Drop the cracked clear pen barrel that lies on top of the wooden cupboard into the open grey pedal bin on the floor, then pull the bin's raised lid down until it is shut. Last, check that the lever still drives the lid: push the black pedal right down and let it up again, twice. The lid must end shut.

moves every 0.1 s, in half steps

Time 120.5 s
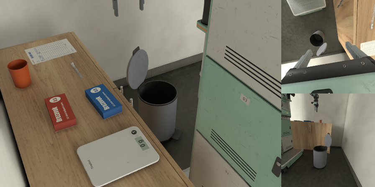C540 R483655569500600500412500453110e563575548

R500498498500500500460
R493500493500500500460
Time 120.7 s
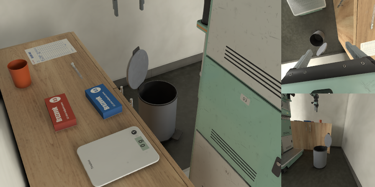C540 R483655569500600500412500453110e563575548

R482502485502500500460
R463506471504500503500
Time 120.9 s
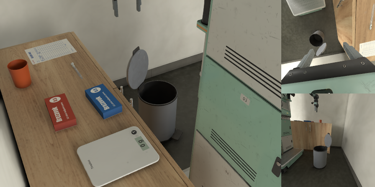C540 R481655567500600501412500453080e562576548

R441510455506498503460
R427516442506498503460
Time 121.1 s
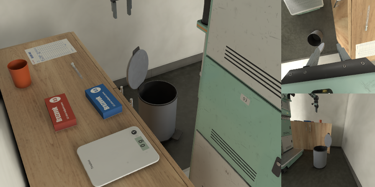C540 R474657562499600503412500452041e558578546

R420520439507498505470
R420524439507498505500
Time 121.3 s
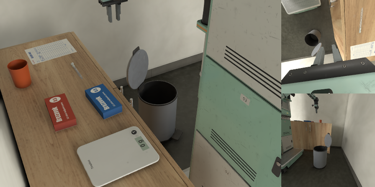C540 R466659556497600505412500452025e552582544

R420528439507498505500
R422532439507500505500
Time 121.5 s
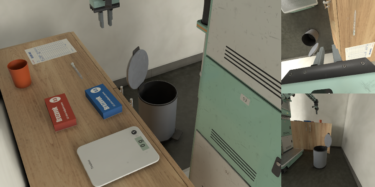C540 R457662550496600507413500451025e545587541

R422536439507500505500
R424542439509498506500
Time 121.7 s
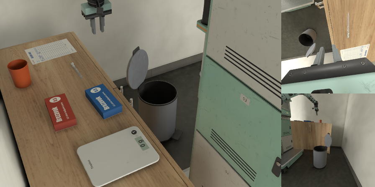C540 R449666543494599510413500451025e539593537

R427548444509498506500
R430554449509498508500
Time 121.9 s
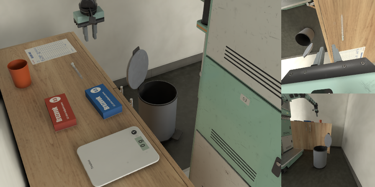C540 R442671538492599513413500451025e532601533

R432562449509498508500
R439568456509498508500
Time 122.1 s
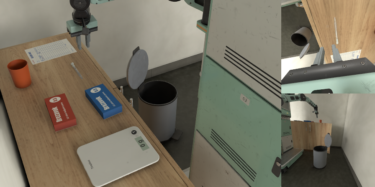C540 R435678533490598516414499450025e527610528

R448576464509498508500
R460574476507498505500
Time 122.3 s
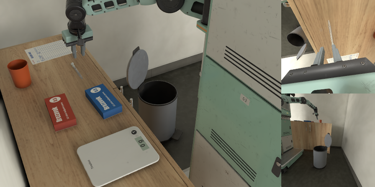C540 R430686529488597519414499449025e522619524

R470566484506498503500
R483548493
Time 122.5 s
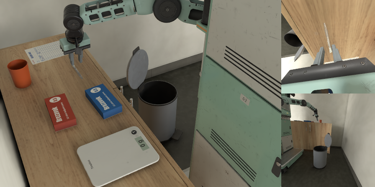C540 R427693528487597521414499449025e520627522

R491532494
R496516497
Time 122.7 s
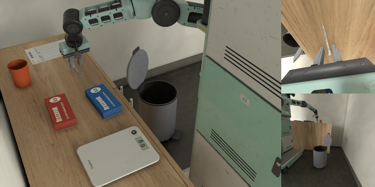C540 R426695528487597521414499449025e519631522

hold
hold
hold
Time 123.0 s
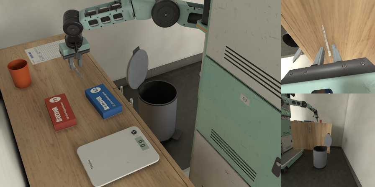C540 R426696528487597521414499449025e518631521

hold
hold
R502496498
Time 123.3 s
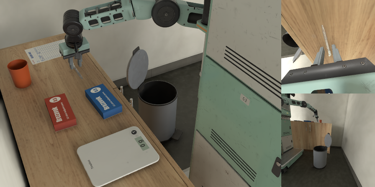C540 R426696528487597521414499449025e518631522

hold
hold
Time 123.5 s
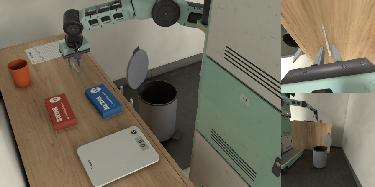C540 R426696528487597521414499449025e519631522

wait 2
R502502500
R502508500
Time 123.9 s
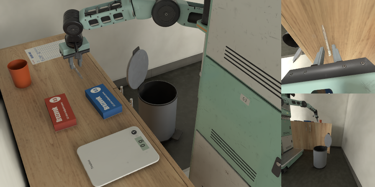C540 R426696528487597521414499449025e519631522

R502510502
R502510502
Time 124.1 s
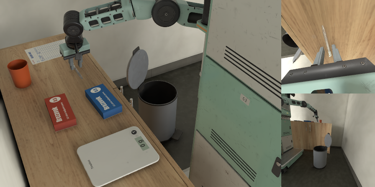C540 R426698528487597521414499449025e519631522

R502510502
R504510503
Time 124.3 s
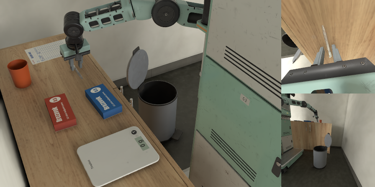C540 R426698528487597521414499449025e518631522

R504510503
R502510500
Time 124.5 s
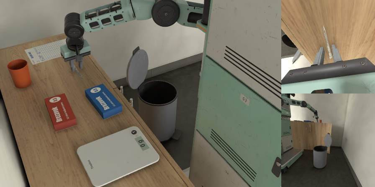C540 R426700529487597521414499449025e519631522

R500510498
R500510498
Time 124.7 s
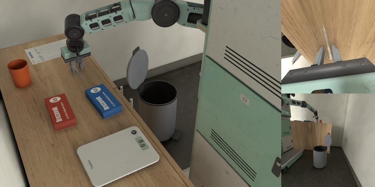C540 R426701529487597521414499449025e518631522

R502510500
R502512500
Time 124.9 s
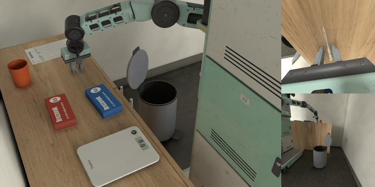C540 R426702529487597520414499449025e518632522

R502498498
R502498500
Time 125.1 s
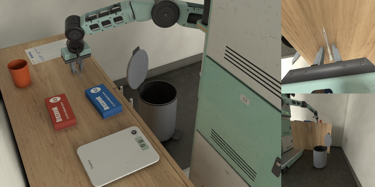C540 R427702528487597521414499449025e518632522

hold
R500498500
hold
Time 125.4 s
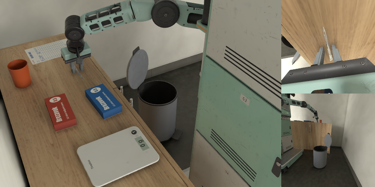C540 R426702529487597521414499449025e518632522

hold
R502498498500500500496
hold
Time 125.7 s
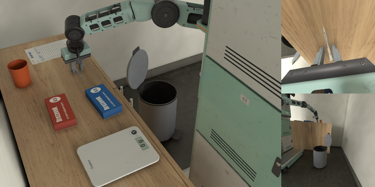C540 R426702529487597520414499449025e518632522

hold
hold
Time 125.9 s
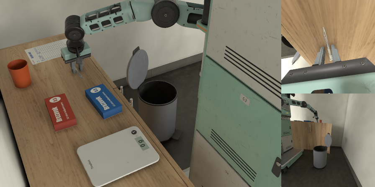C540 R426702529487597520414499449021e518632522

R500498500500500502496
hold
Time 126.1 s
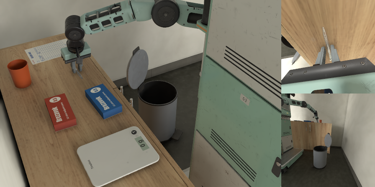C540 R426702529486597520414499449017e518631522

R502498500500500500496
hold
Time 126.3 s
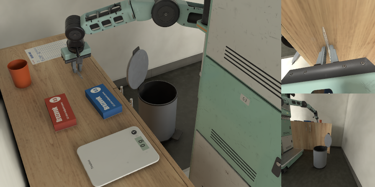C540 R426702529486597520414499449013e518631522

R500498498500500500497
hold
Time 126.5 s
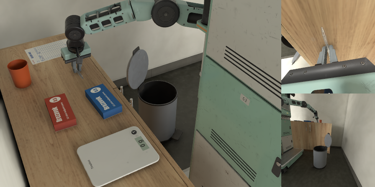C540 R426702529486597520414499449010e518631522

R502498498500500500497
R502498500
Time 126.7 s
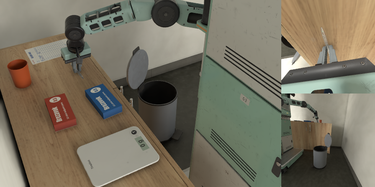C540 R427702529487597520414499449009e518631522

hold
hold
hold
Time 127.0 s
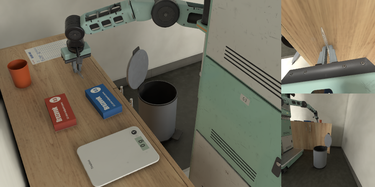C540 R426702529487597520414499449009e518631522

R502488498
R506472499
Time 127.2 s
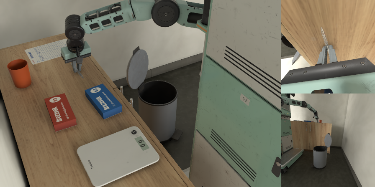C540 R427701529487597520414499449009e518631522

R511446504
R522430512
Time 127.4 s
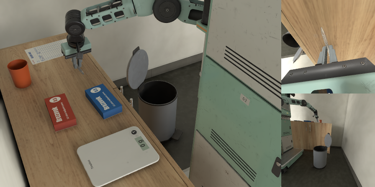C540 R428695529486597520414499449009e520627523

R541426532500508502500
R559436553497516504500
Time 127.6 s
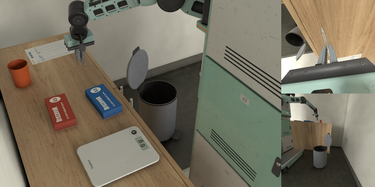C540 R432688533486597521412498452009e523618525

R571456570495520503500
R577476579493520503500
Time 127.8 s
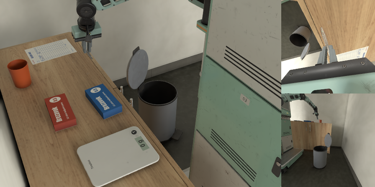C540 R438684539486597520410496457009e529606529

R579492581493520503500
R578496583495520503500
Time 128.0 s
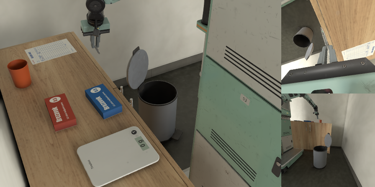C540 R448684550486597518407493465009e534598533

R578498583496522501500
R576498583495522503500
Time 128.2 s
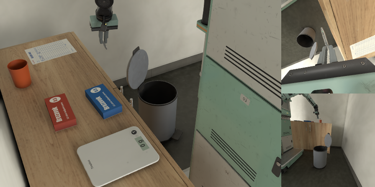C540 R456684558487598518404492473009e539592537

R577498581493522503500
R578498583493522503500
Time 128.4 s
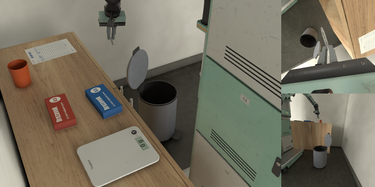C540 R464683567487598516402490481009e544588541

R576498583495520503500
R576500583495520503500
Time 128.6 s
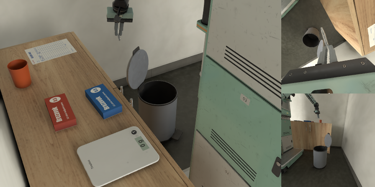C540 R471684576487598516401489488009e549584545

R576502583495520503500
R576506583495522503500
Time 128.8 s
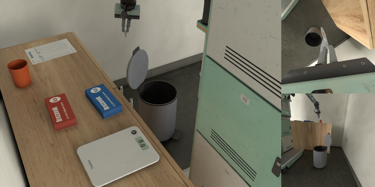C540 R479684585487598515401487495009e554582549

R577510581495522503500
R577514581493520503500
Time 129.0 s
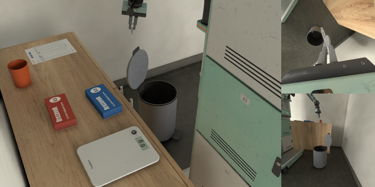C540 R487686593487598514401486503009e557580552

R576522583493520503500e533498551
R573528580495522503500e529504552
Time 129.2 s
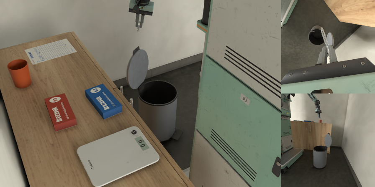C540 R495688602486598513402485511009e561580557

R572538576495522503500
R570546576495522503500
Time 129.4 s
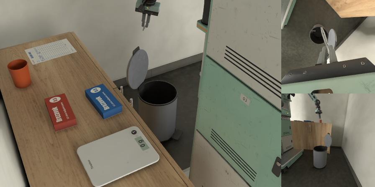C540 R502692610486598512403484519009e564581563

R564554571495520503500
R561564566495520503500
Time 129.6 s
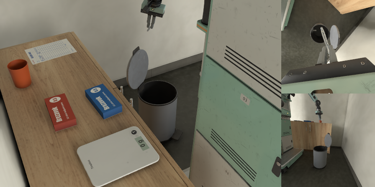C540 R509698618486598511405483526009e565583568

R556576559495522503500
R548584549495520503500
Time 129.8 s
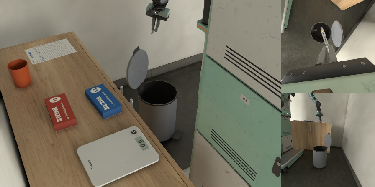C540 R513705622486598511407483532009e566587574

R539594542495520503500
R532600534495520503500
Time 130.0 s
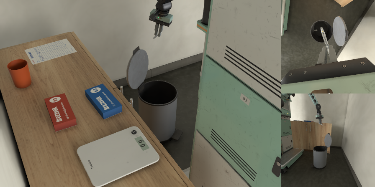C540 R518717628485598509410483541009e565593581

R522602524495518503500
R517600517498512502500
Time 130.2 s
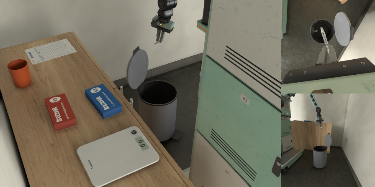C540 R520728631485598508413483546009e564600587

R508588510500506502500
R505572505
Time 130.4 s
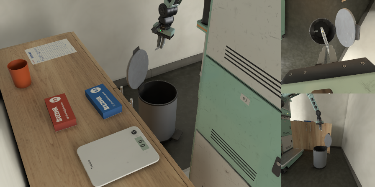C540 R521735631485598508414483548009e562607591

R502546502
R502528498
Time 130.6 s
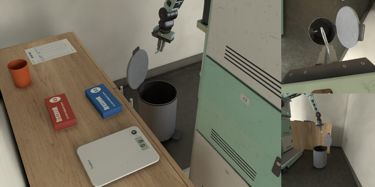C540 R521741632484598509414482548009e561611593

R500512498
hold
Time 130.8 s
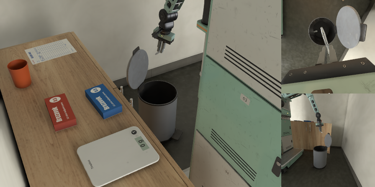C540 R521743632484598509414482548009e561612594

hold
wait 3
R498498498
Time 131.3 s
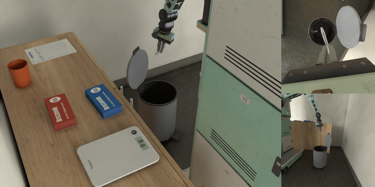C540 R521743632484598509414482548009e561612594

hold
hold
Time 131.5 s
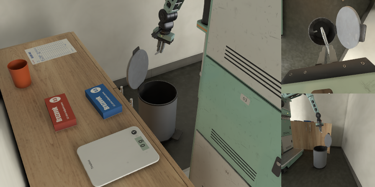C540 R521743632484598509414482548009e560612593

hold
R500500498
R500506498e502508500
